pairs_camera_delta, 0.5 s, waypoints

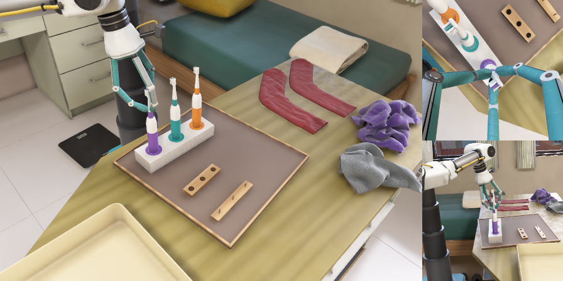R -149 -81 831, 22 77 60, -37 64 -67, 6, tips 0 -7 197, 11 5 198, -7 5 197. Camera 690, 4 -74 -67

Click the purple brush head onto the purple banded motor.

position x=+0 y=-5 z=-6 rotation rx=+0.3 ry=-0.2 rz=+0.3 grip=-6 thumb thumb_x=+0 thumb_y=+10 thumb_z=-3 index index_x=-16 index_y=-8 index_z=-5 middle middle_x=+12 middle_y=-8 middle_z=-5
